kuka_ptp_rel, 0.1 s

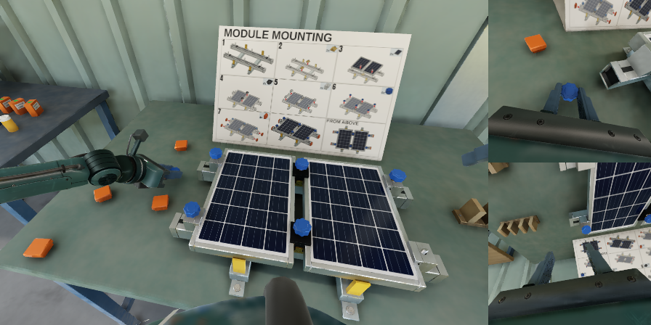R joints 62 79 -41 124 78 -88 39, 439 -351 261, 51 0 -86, -2 100 -1, 60. L joints 63 68 -88 103 55 -23 -156, 540 286 39, 66 -34 -67, -46 -89 -1, 30. Torso joints 395. Base. Head 8 43. Camera 112 12 508, 72 11 -68, 15 -99 0

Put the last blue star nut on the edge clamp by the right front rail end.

L: PTP_REL {A1 1.04, A2 0.69, A3 1.51, A4 4.24, A5 -1.47, A6 -3.92, A7 3.09}
L: GRIP(0.0)
